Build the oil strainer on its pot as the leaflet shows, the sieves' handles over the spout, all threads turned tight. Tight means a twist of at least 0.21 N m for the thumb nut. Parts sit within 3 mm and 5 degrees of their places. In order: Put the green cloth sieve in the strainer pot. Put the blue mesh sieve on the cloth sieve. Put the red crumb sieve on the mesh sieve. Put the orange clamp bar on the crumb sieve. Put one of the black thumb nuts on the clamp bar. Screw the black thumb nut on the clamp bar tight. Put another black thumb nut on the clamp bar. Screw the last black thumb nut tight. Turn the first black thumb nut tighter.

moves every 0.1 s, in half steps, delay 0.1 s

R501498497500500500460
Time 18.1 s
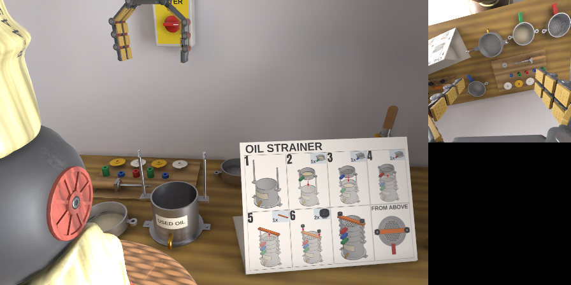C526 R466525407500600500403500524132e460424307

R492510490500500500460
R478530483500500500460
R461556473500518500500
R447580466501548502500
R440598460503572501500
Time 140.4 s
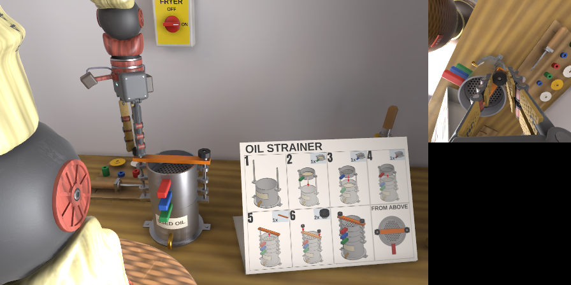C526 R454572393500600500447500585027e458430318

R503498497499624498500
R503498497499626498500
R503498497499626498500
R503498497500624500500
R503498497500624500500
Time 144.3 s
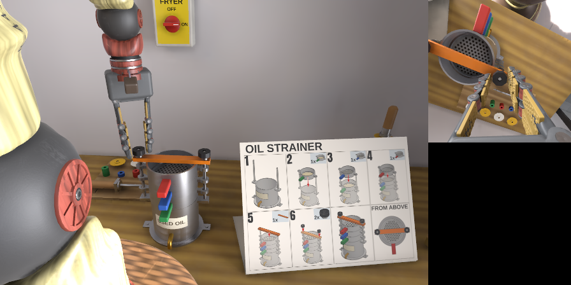C526 R455572393500600500407500463034e457430318

hold
hold
hold
R502496499500508500500
R501496497500544500500
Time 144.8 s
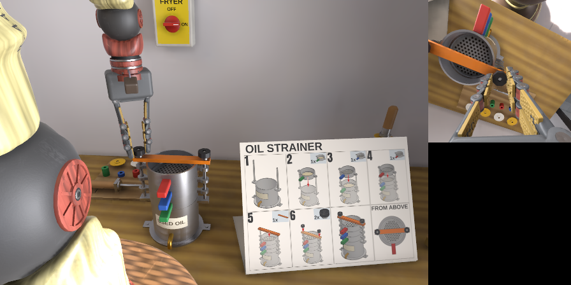C526 R455572393500600500407500463027e457430318

R501496497500584500500
R499496498502606499500
R499496498502608499500
R499496498502592499500
R499496498502574499500
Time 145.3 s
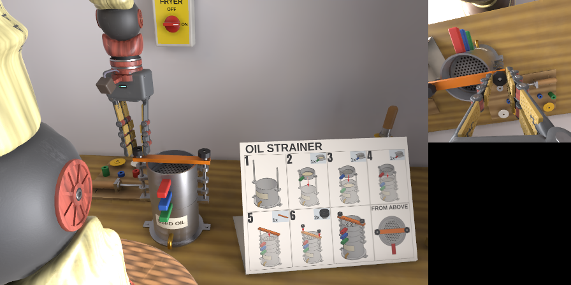C526 R454572393500600499405500530027e457430318

R502496499502564499500
R502496499502562499500
R502496499500562500500
R502496499500560500500
R502496499502560499500
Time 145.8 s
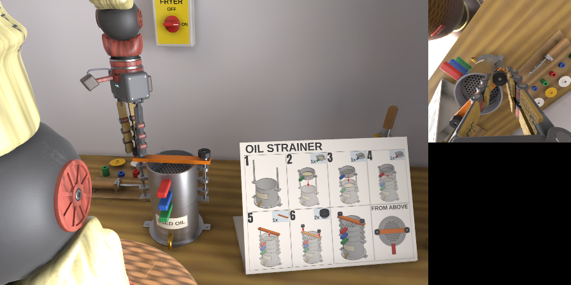C526 R454573393500600499439500579027e457430318

R502496499502562499500
R501496497502562499500
R501496497500560500500
R501496497500560500500
R501496497502562499500
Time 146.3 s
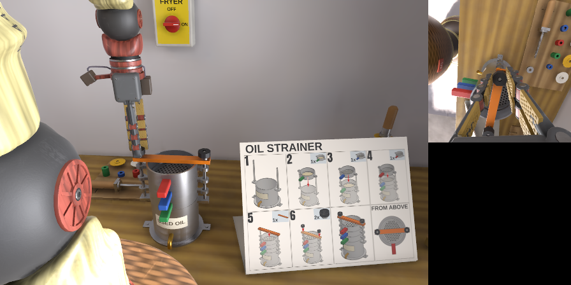C526 R454573393500600499489501599027e457430318

R501496497502562499500
R501496497500562500500
R503496497500562500500
R503496497502562499500
R503496497502562499500
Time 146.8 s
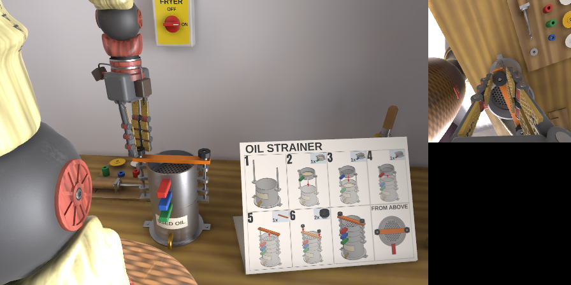C526 R454573393500600499543500590027e457431318

R503496497500560500500
R503496497500498500500
hold
hold
hold
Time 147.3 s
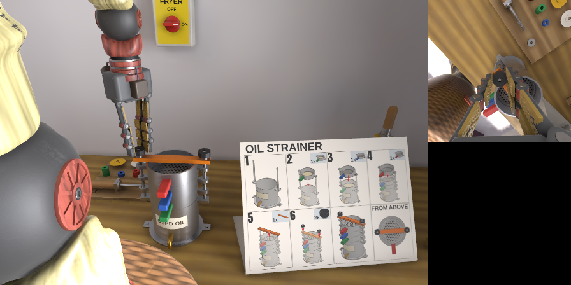C526 R454573394500600500562500578026e457430318

hold
R503496497500506500500
R503496497500516500500
hold
R503496497500508500500
hold
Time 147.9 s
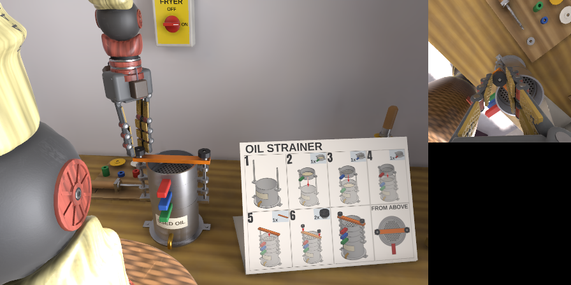C526 R454573394500600500566500575026e457430318

hold
R503496497500502500515
hold
hold
hold
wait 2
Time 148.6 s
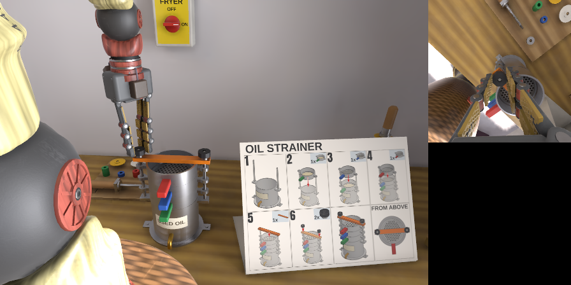C526 R454573394500600500567500574029e457430318

hold
hold
R501492497500498500500
R503468497500494500500
R507440497500484500500
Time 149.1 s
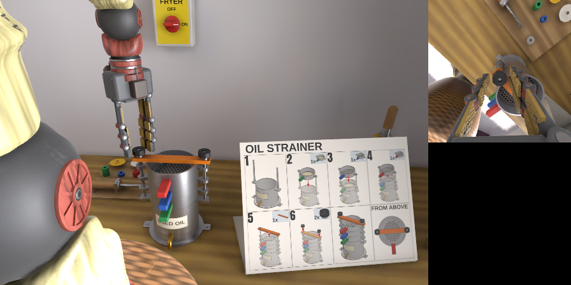C526 R454572394500600500567500574042e457430318

R524428496500448500500
R543434495500412500500
R560450494500394500500
R572466496498392501500
R578482495497392499500
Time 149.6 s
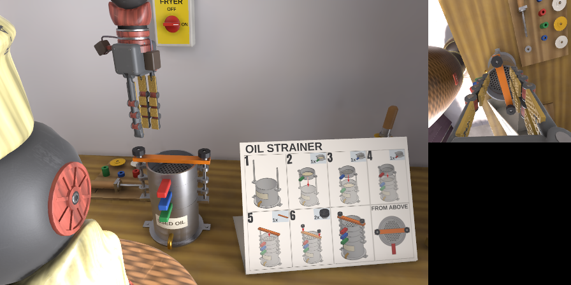C526 R460558393500600501529499596042e459427308

R580492494499392498500
R582500494499392498500
R581504492499392498500
R578518493499390498500
R571532494499388498500
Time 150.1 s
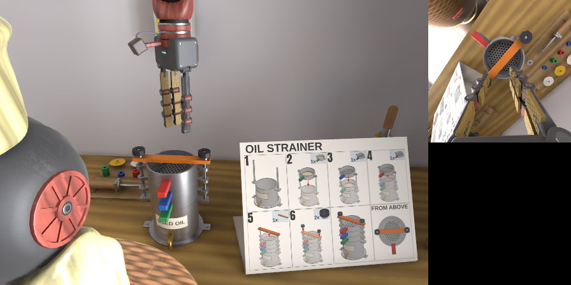C526 R480556392499600500438499578042e463427308

R557548496501400497500
R535562496501420497500
R516560496499452498500
R505546496499480498500
R499524498
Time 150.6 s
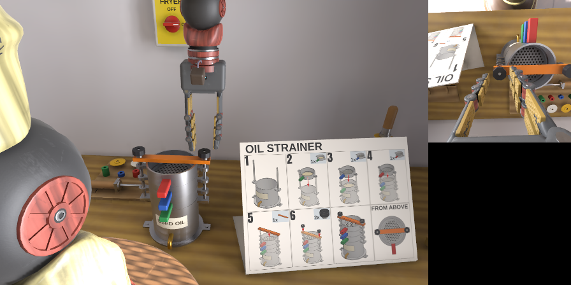C526 R495569391500600499400500504042e468430318

R498508496502500499500
hold
hold
hold
hold
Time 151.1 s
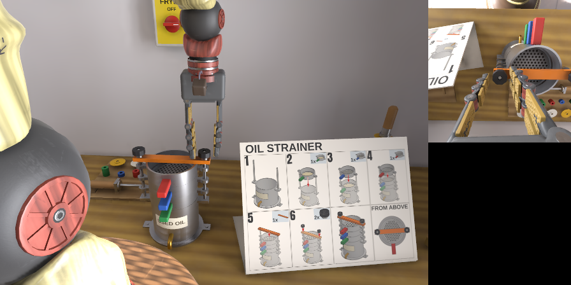C526 R495572391500600500400500502042e469431319

hold
R499498498
hold
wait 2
R502498499500500500460
R502498499500500500460
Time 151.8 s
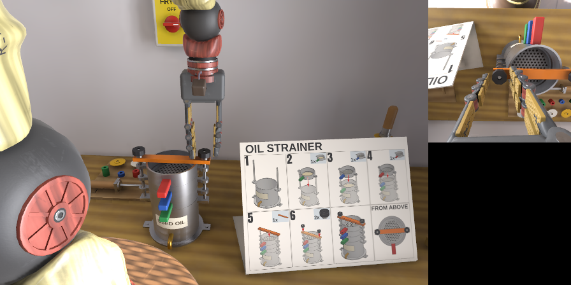C526 R494573391500600500400500502042e469431319

R501498497500500500460
hold
R501496497500500500460
hold
hold
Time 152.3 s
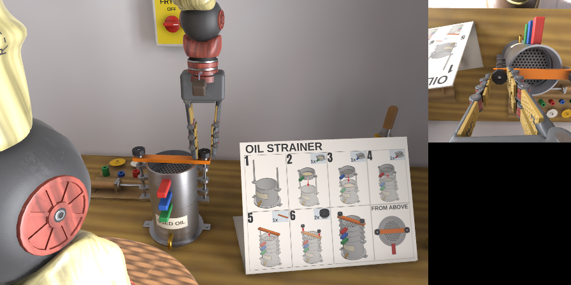C526 R494573392500600500400500502030e469431320

hold
hold
hold
R501496497500512500500
R500496496502552499500
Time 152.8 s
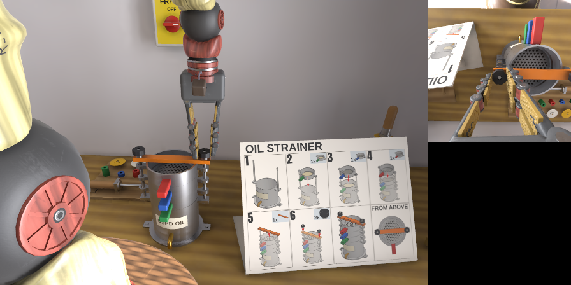C526 R494573392500600500400500502028e469431320

R500496494502590499500
R499496492500608500500
R497496493500606500500
R497496493500590500500
R495496493500572500500
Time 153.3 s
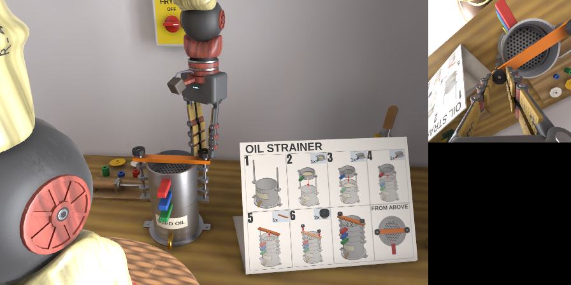C526 R495573391500600500420500560027e469431319

R495496493501564502500
R494496496501562502500
R494496496501562502500
R494496496501562502500
R492496497501562502500
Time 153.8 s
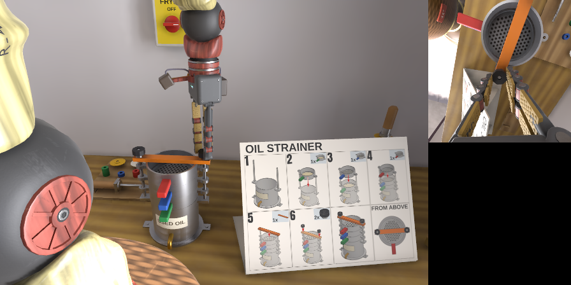C526 R495573391501600500476500597026e469431319

R493496499501558502500
R493496499501542502500
R493496499501528502500
R493496499501522502500
R493496499501522502500
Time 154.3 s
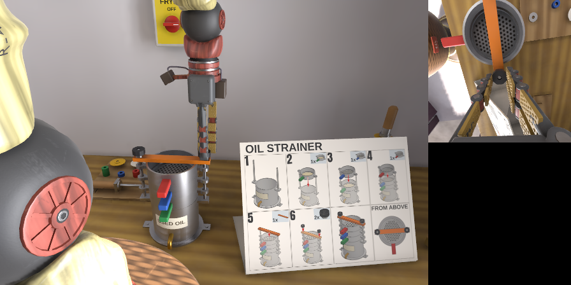C526 R495573391501600500518500598026e469431319

R494496500501522502500
R494496500501522502500
R494496500501522502500
R494496500501520502500
R494496500501520502500
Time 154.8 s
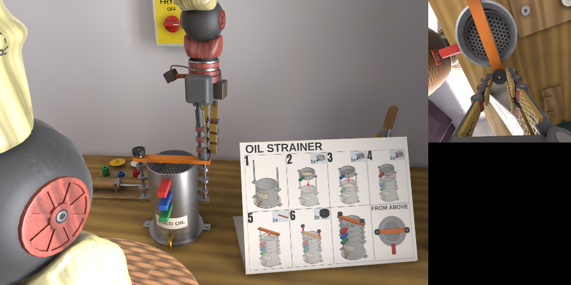C526 R495573390501600500536500593026e469431319

R494496500501522502500
R494496500501522502500
R494496500500522500500
R494496502500522500500
R494496502503522501500
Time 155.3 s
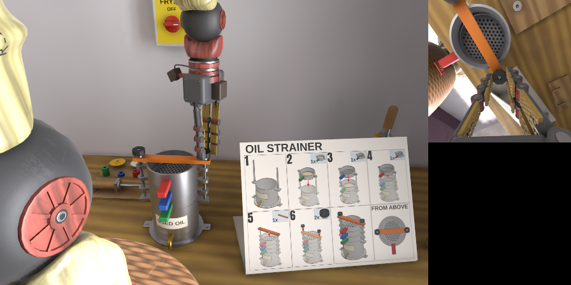C526 R495573390500600499552500586026e469431319

R497498499500496500500
hold
hold
hold
hold
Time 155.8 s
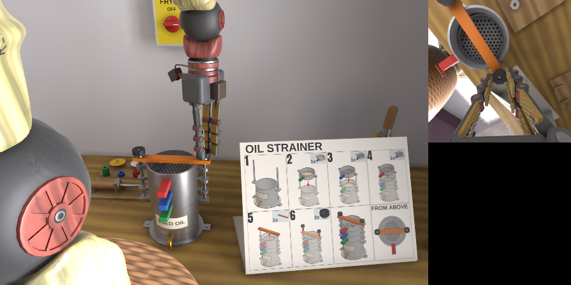C526 R495573390501600499554500584026e469431319

R497498499500508500500
R497498499500516500500
R497498499500514500500
hold
hold
R499498498500500500500
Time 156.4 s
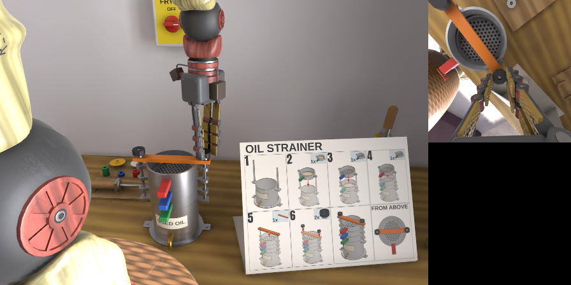C526 R495573390501600499560500580026e469431319

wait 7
R501498497500500500523
hold
hold
hold
hold
hold
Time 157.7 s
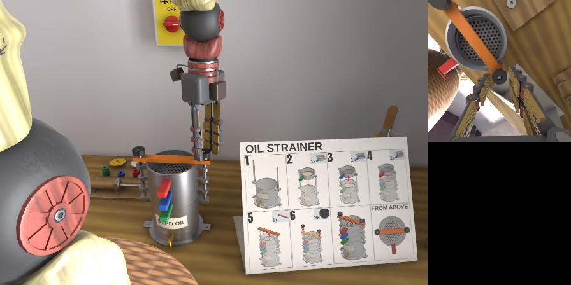C526 R495573390501600499560500580038e469431319

hold
R499482498
R497460499503502501500
R497432493
R497412482
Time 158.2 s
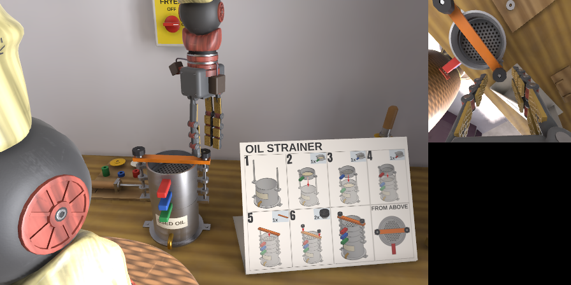C526 R495568390501600500561500579049e468430317

R492406466
R485414450
R484432446
R488450455
R493472473
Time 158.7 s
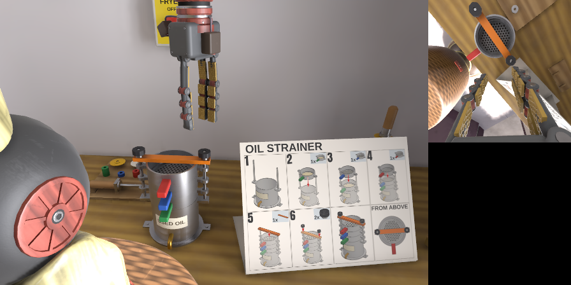C526 R491547380501600501561499579049e461425297

R498488490
hold
hold
hold
hold
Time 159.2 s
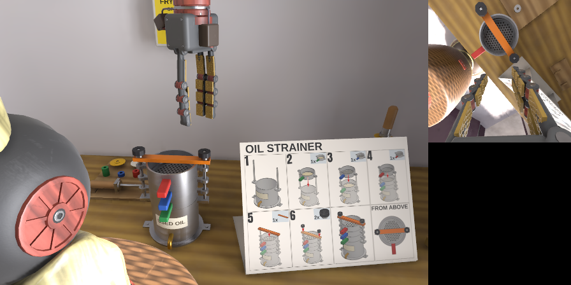C526 R491545379501600500561500579049e460424293

R500496496
R502496495
R502496495
hold
hold
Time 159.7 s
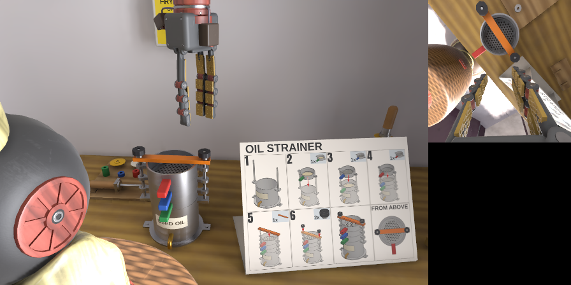C526 R491545378501600500561500580049e460424292

hold
hold
hold
hold
hold
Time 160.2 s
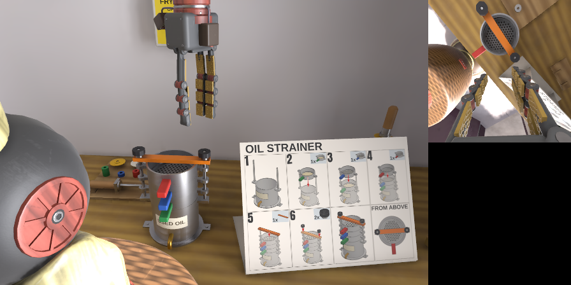C526 R491545378501600500561500580049e460424292

hold
hold
hold
hold
hold
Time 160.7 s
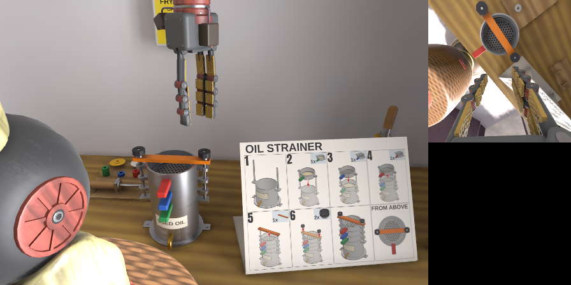C526 R491545378501600500561500580049e460424292

done
